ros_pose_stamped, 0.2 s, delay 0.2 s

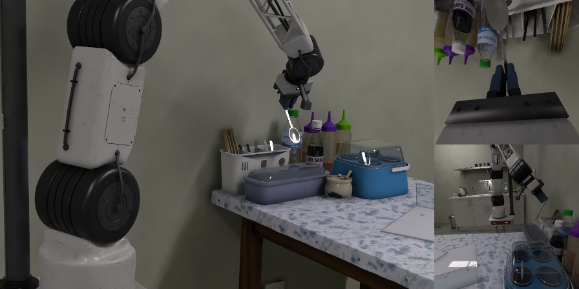R 827 372 275, 21 59 -78, -98 14 -16, 7. Camera -557 -1260 558, 56 80 -19, 82 -57 4
pose: {position: {x: 0.8275, y: 0.3717, z: 0.2752}, orientation: {x: -0.637, y: 0.695, z: 0.156, w: 0.293}}
gripper: {position: 0.0071}

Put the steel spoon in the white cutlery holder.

pose: {position: {x: 0.8403, y: 0.4293, z: 0.2730}, orientation: {x: -0.619, y: 0.689, z: 0.229, w: 0.300}}
gripper: {position: 0.0000}
